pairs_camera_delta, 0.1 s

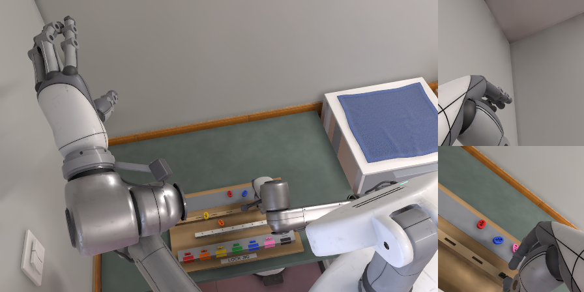R 133 187 1400, 7 65 76, -16 -74 65, 4, tips 17 36 122, 18 67 124, 7 46 80, -11 43 71. L -183 -118 622, -3 -64 77, 44 68 58, 104, tips 9 10 133, 25 -112 135, 6 -113 135, -11 -113 131. Base. Camera 1235, -8 -65 -76

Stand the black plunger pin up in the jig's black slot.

R: position x=+1 y=+4 z=+5 grip=+1 thumb thumb_x=+0 thumb_y=+0 thumb_z=+0 index index_x=+0 index_y=+0 index_z=+0 middle middle_x=+0 middle_y=+0 middle_z=+0 ring ring_x=+0 ring_y=+0 ring_z=+0 | L: position x=+0 y=+0 z=+0 | base forward=+0 left=+0 turn_left=+0.0
